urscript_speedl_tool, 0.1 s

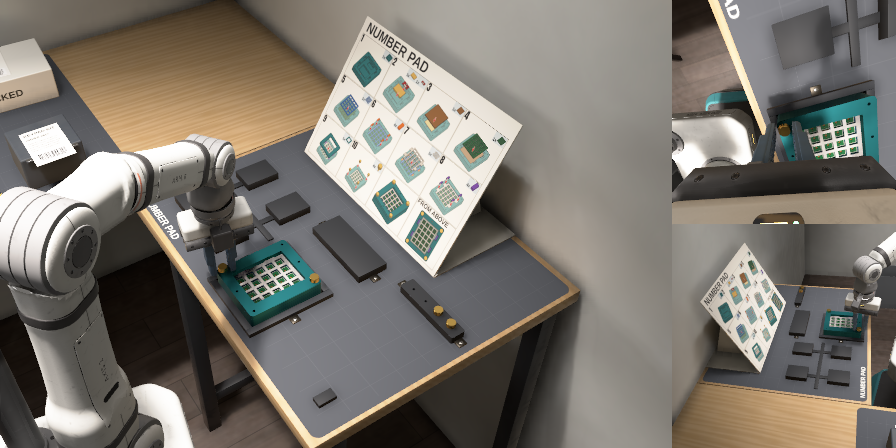R -190 936 889, 0 100 1, 92 0 38, 21. Camera 985, 0 69 73, 100 0 0

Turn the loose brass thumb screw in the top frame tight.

speedl(in_tool([0.000, 0.001, 0.000, 0.05, 0.03, -2.06]), a=5)
rq_move(205)
